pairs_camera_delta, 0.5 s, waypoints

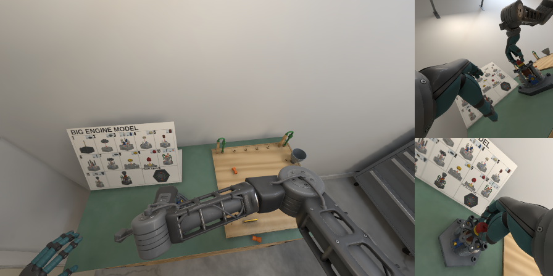R -137 235 541, 0 62 78, -7 -78 62, 21, tips 12 29 124, 25 65 125, 5 64 124, -10 43 56. L -390 344 456, 34 -13 93, -27 93 23, 96, tips 15 12 123, 21 -106 124, 4 -106 125, -13 -107 122. Base. Camera 720, 0 -62 -78

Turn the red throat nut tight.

R: position x=+0 y=-1 z=+0 rotation rx=+0.0 ry=+0.4 rz=+0.4 grip=+47 thumb thumb_x=+4 thumb_y=-38 thumb_z=+0 index index_x=-9 index_y=+38 index_z=+0 middle middle_x=+1 middle_y=-19 middle_z=-47 ring ring_x=+0 ring_y=-2 ring_z=+9 | L: position x=+0 y=-1 z=+0 | base forward=+0 left=+0 turn_left=+0.0
